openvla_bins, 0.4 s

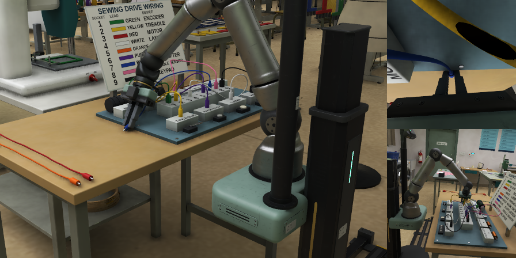R -206 -17 1549, -32 94 -12, 81 21 -55, 13. Base. Camera 539, 1 -94 -34

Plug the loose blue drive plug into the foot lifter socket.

133 80 120 140 129 120 0 128 128 128
